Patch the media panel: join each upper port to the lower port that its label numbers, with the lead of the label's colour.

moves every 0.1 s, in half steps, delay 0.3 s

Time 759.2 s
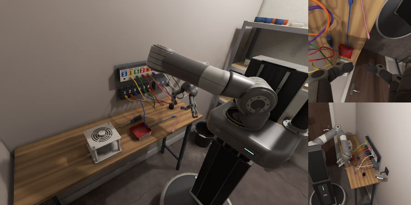C533 R551634449455583469578520440031t500472658i530625657m500526660r470624658e510546410

R501576509519470518500
R492572504516478514500
R486568497512486509500
R484558490
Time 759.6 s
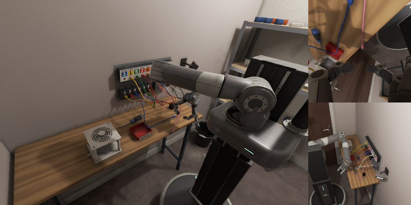C533 R557653450454581463588534467031t500472658i530625657m500526660r470624658e514564420

R485546488e495538479
R492526493e494522483
hold
hold
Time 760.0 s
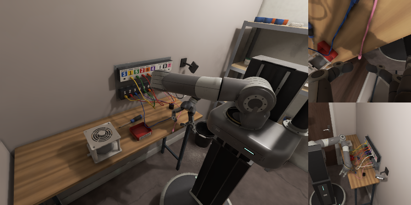C533 R554668449452580464588544481031t500472658i530625657m500526660r470624658e515575419

R500498500500500500500
R498502499
R496516492
R492530486
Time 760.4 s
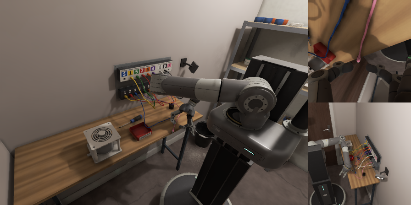C533 R553672448452581465588543481031t500472658i530625657m500526660r470624658e514578417

R490534486
R488532491
R489528496
R492522499
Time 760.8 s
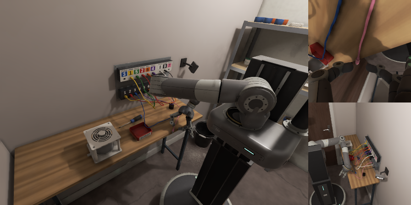C533 R552676446452580464588543481031t500472658i530625657m500526660r470624658e514580416

R496514500
hold
hold
hold
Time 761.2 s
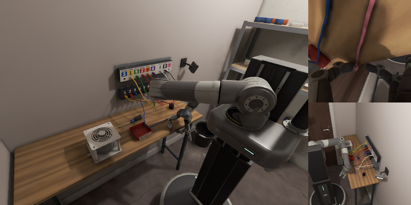C533 R550682446452580464588543481031t500472658i530625657m500526660r470624658e514583414

hold
R500500500
R500502500
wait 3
Rt500507500m500495500r500501499
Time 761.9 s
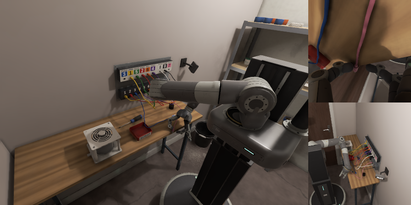C533 R550682446452580464588543481031t500472658i530625657m500526660r470624658e514584414

hold
Rt500502500m500495500
Rt500499500m500495500
Rm500495500
Rm500495500
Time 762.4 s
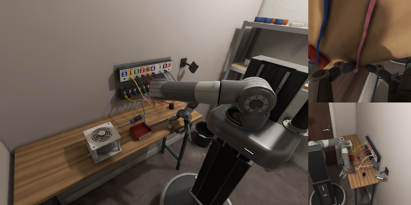C533 R550682446452580465588544481025t500475658i530625657m500523660r470623658e514584414

Rm500495500
Rm500495500
Rm500495500
Rm500495500
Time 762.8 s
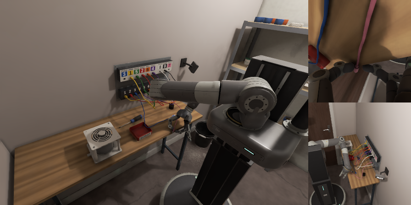C533 R550682446452580465588543481020t500474658i530625657m500517660r470623659e514584414

Rt500504498i500499501m500495497
Rt500510496i500494505m500487492r500498501
Rt500516492i500493506m500479485r500495504
Rt500518491i500492506m500473480r500492506
Rt500516492i500492506m500472479r500494505
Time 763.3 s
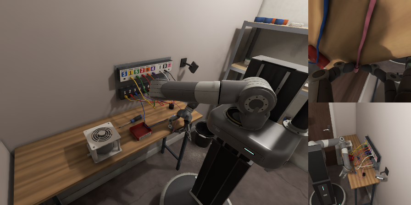C533 R550682446452580464588543480015t500474658i530625657m500513661r470623659e514584414

Ri500492506r500496503
Rt500517492i500492505m500470478r500498501
Ri500492505r500498501
Ri500492505r500498502
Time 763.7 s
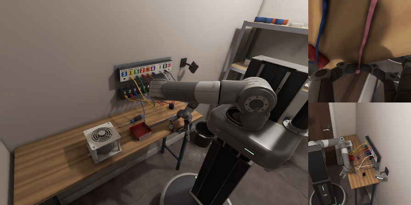C533 R550682445452580464588543480006t500481655i530616664m500510659r470611668e514584414

R505492504i500492505r500495503
R515474506i500492505r500496503
R529456509501502498500i500492504r500499500
R544450514499506497500t500513493i500493503m500474482r500503498
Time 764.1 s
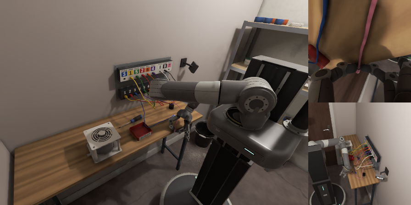C533 R550682445452580464588543481006t500482655i530607670m500511659r470609669e514584414

R553450524496514494500t500510495i500492503m500478486r500501499
R564454541494524487500t500507497i500492503m500483490e525480548
R571458550493530485500i500496502r500503498e530484552
R574460555493534485500t500509496i500500501m500480488r500506496e538480559
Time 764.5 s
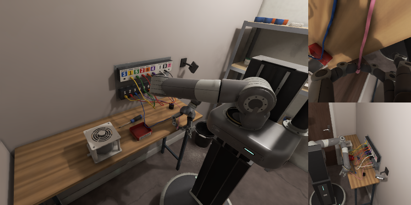C533 R556674447452581466588543479005t500482655i530597675m500510659r470603674e515579418

R570458558491536484500t500512494i500502499m500478485r500508495e541476558
R565452560489538483500t500514493i500502499m500475482
R556446561489538483500t500516492i500502499m500473480
R547438562487538484500t500517490m500470477
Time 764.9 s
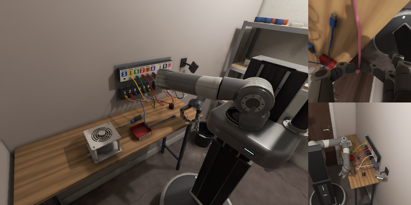C533 R571664458454584472585532457006t500481656i530591678m500510660r470600675e522575430

R537430563486540486500
R530426564486540486500
R526426563483538487500e535444528
R526426563483540489500
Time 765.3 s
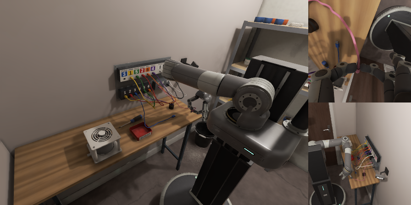C533 R584652472457587477571517432005t500481656i530594677m500510659r470604673e531565441

R521426563480542491500
R513426564479544492500
R499432561479544492500
R484442556478546496500
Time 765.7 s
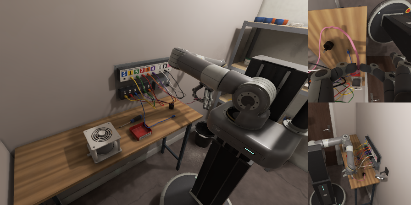C533 R591636486459589479547501412005t500481656i530594677m500510659r470604673e539551448

R470450553477546498500
R460454549477546500500e532454501
R457456548476546502500
R457458548477546504500
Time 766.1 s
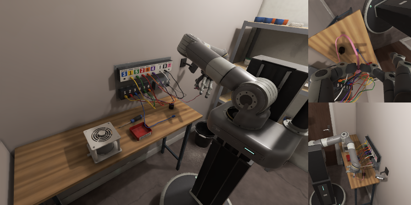C533 R591621499456587478514483403005t500481656i530594677m500510659r470604673e550535452

R457458546478546507500
R452462544480546508500
R442470542481544510500
R433478537483542511500
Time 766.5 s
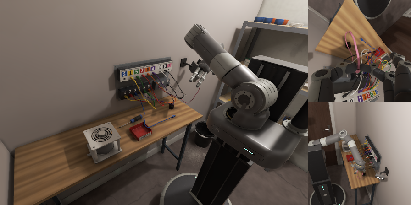C533 R581611511448583479481465408005t500481656i530594677m500510659r470604673e557525452

R428484533483538511500
R426490528485534512500e486494491
R430500528490528511500e481504493
R439510533495522509500
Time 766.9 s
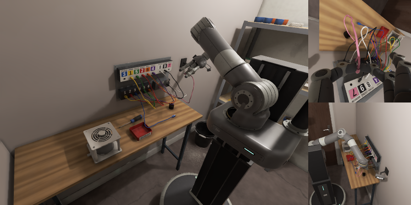C533 R569604520437576487455450426005t500481656i530594677m500510659r470604673e562518451

R453516536496514505500
R466520534499506504500
R478516524
R492508510
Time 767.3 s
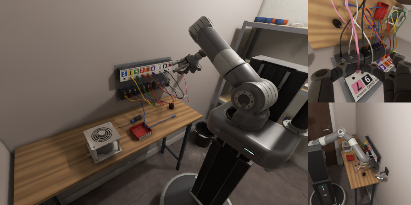C533 R553603527429570495445440442005t500481656i530594677m500510659r470604673e559519450

R499500502t500516491m500472479
Rt500512494i500496501m500476484r500502499
Rt500509496i500494502m500481488r500500499
Ri500515492r500507495
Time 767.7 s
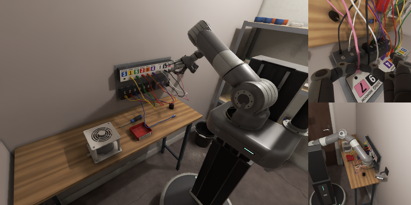C533 R548606533428569496444438444005t500481656i530594677m500510659r470604673e559522452

Ri500519490r500510493
Ri500519489r500516489
Ri500518488r500515488
Ri500515490r500512490
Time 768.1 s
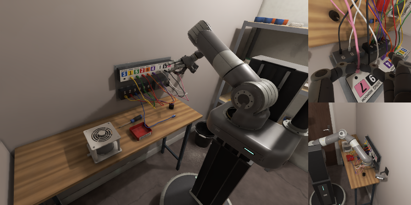C533 R548606533428569496444439444006t500481656i530593677m500510660r470604672e559522452

Ri500511492r500508493
Ri500508494
hold
hold
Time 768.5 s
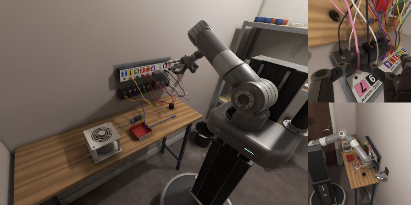C533 R548606533428569496444439444006t500481656i530619662m500510660r470622659e559522452

hold
R490500511504508501500
R478500524506514502500
R476498525506512502500
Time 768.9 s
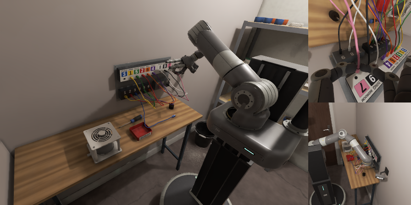C533 R548606533428569496444439444006t500481656i530626656m500510660r470626655e559522452

R479498522504508501500
R484500520
R488500515
R491500514
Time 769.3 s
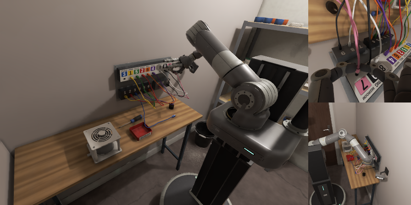C533 R543606538427568504441440447006t500481656i530625656m500510660r470626656e557523451

R492500510
R495500507
hold
hold
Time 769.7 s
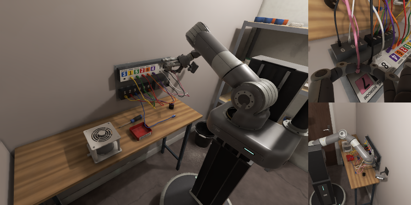C533 R541606541427568505440440447006t500481656i530625656m500510660r470626656e557524451

hold
hold
R491502507
R488504510
R484504513
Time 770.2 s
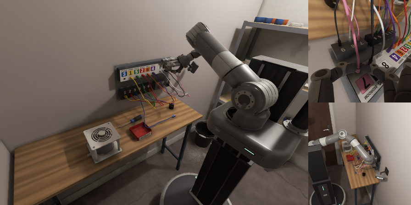C533 R541606541427568505440440447006t500481656i530625656m500510660r470626656e557525452

R483502517
R484502513
hold
hold
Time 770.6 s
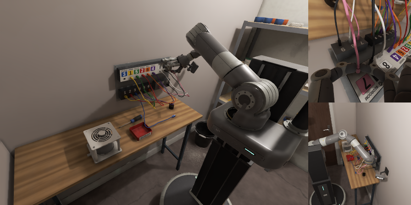C533 R540607542427568506440440447006t500481656i530625656m500510659r470626656e557526452

hold
R494500504t500508497m500483491
R499498502t500503499m500492497
R499500502t500499500i500501500m500499500
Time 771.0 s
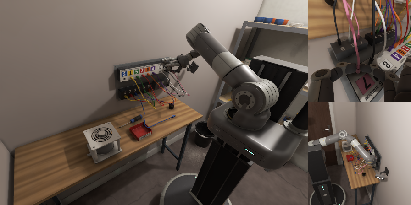C533 R540607542427568506440440447006t500481656i530625656m500510659r470626656e557526452

R499498502500500500500t500498500i500501500m500501500
R505490504t500497499i500501500m500502499
R513482505t500496500m500503499
R527474495t500497499m500503499e507488498
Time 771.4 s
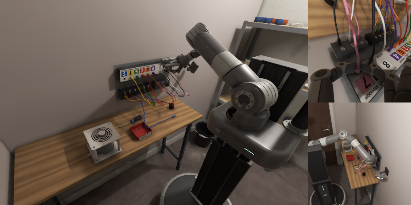C533 R540606542427568506440440447008t500480656i530625657m500511660r470626656e557525452

R539470482t500499500m500507500
R543468471t500502501i500499501m500506501r500499501
R544470467
R541472470t500502502
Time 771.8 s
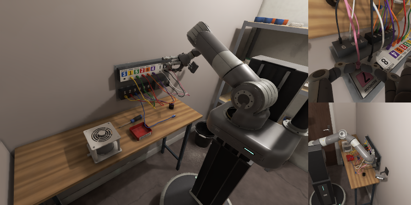C533 R543603543427568506440440447014t500476656i530626656m500514659r470626656e559523452

R532478476r500499501
R518488485t500500501m500501500
hold
hold
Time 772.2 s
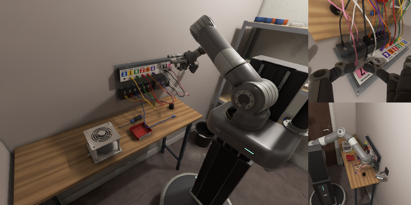C533 R553596536427568506440440447018t500478657i530625657m500519660r470625656e561516449

hold
R508504473501498492500t500498500m500502500
R519508443502496484500
R524510417503494475500e435484450
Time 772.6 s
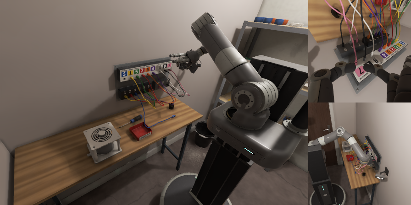C533 R555595534427568506440440447019t500478658i530625657m500520660r470625657e561514448

R530514400503492469500e420488439
R531518392502492467500e417494431
R533518393502492467500e417504429
R533522393500494466500e417516429
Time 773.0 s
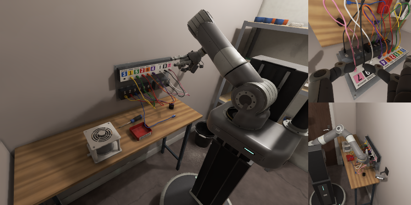C533 R559597523435575505435448445022t500476658i530625657m500522660r470625657e553511442

R531528394497498467500e418528427
R526542401492508469500e422542433
R524556411490518471500e430552440
R519568424486526474500e441558453
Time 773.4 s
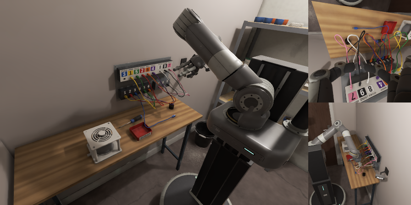C533 R567601500455589505427466441023t500476658i530625657m500522660r470625657e535512426

R515578431484532479500e451562465
R513582435482536480500
R513582435481538482500
R513580436480538484500
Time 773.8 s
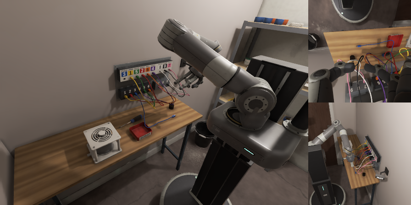C533 R572613480475597503415479452023t500476658i530625657m500522660r470625657e519522413

R512580438480538486500e483546494
R511582447481540487500e489546502
R508584456487542489500e493540506
R503580475495544492500e493536506
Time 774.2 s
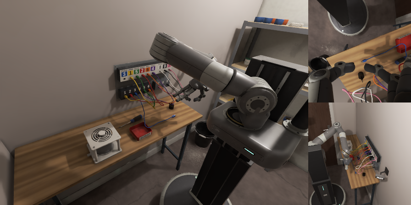C533 R575631465487599494403486482023t500476658i530625657m500522660r470625657e513533408

R498572493503546492500e496534505
R496566505505544491500e494530500
R495566509506544489500e493530495
R495566509508544490500e495532496
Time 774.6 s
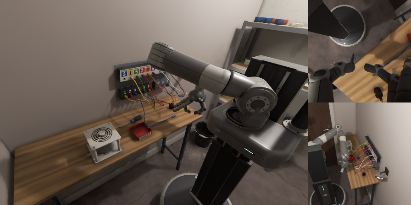C533 R577650456492599488401494515023t500476658i530625657m500522660r470625657e510543409

R493562508506542489500e491530490
R483552511504540489500e493524489
R470540512502538488500e491512479
R456520509500532489500e491500473
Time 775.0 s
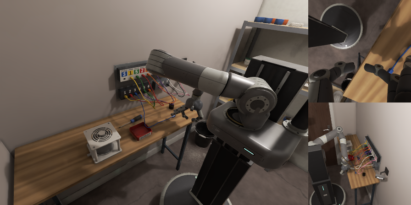C533 R576665457496600494412500548023t500476658i530625657m500522660r470625657e509550409

R446502508496526492500
R448494508496520494500
R455494507498516495500
R473496505499510497500
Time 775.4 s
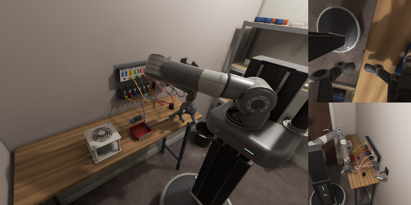C533 R570674460503600495430506572023t500476658i530625657m500522660r470625657e507553405

hold
hold
hold
R499514502
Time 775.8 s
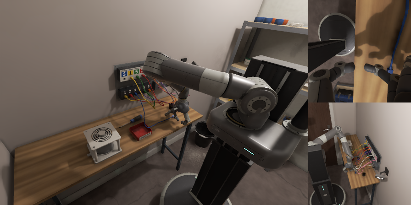C533 R561673461507599492441510580023t500476658i530625657m500522660r470625657e507549402

R497526501
R505524491
R514514480
R519504471e494506487
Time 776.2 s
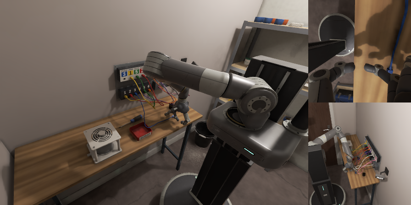C533 R561674461506599492440510580023t500476658i530625657m500522660r470625657e507550402

R521500467
R521500467
R521500467
R518500468
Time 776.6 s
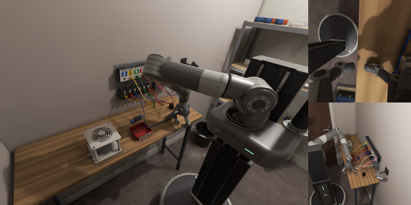C533 R563678458506599492440510580023t500476658i530625657m500522660r470625657e506552402

R516500469
R515500471e499506491
R516500474
R516500474
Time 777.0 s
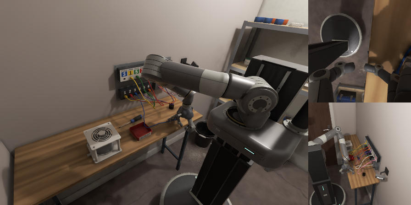C533 R567678450506599492440510580023t500476658i530625657m500522660r470625657e506552400

R513496477
R503482492
R491468512503500499500
R486472527512504490500e491490454
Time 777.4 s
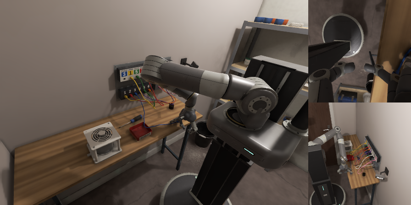C533 R571678444506599492440510580023t500476658i530625657m500522660r470625657e505552398

R482484536523510483500e480506420
R481492540530512477500e483522408
R483498541532510476500e487532408
R482502544532510476500e493542416
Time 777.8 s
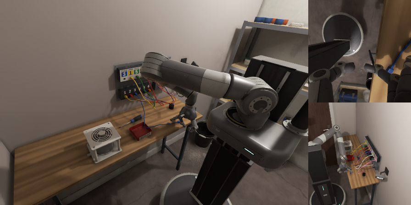C533 R570673446509600496442509581023t500476658i530625657m500522660r470625657e504549393

R477504545530510477500e497546428
R473504543526508482500e500546447
R475504538521506484500
R485504522512502490500
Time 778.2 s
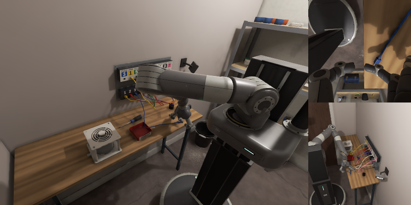C533 R566672456527595517450499586023t500476658i530625657m500522660r470625657e501555374

hold
hold
R500500500
R499502502500502500500
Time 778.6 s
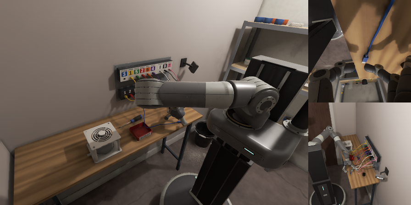C533 R562673464538588528454492588023t500476658i530625657m500522660r470625657e501563365

R493508512499512502500
R487516523499520502500
R487522523500518500500
R490528516500512500500
